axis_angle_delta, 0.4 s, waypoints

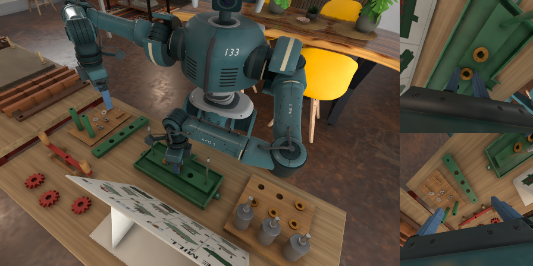R 309 -308 1028, 0 0 -100, 54 84 0, 110. L 349 -13 849, 1 1 -100, -98 -19 -1, 28. Base. Camera 740 201 1475, -66 -24 -72, -38 92 5

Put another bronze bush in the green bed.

right position: 0.0 0.0 0.0; rotation: -0.07 0.08 0.99 0.5
left position: 0.0 0.0 -0.1; rotation: -0.12 0.21 0.97 0.1; gripper: 4.1
base: 0.0 0.0 0.0
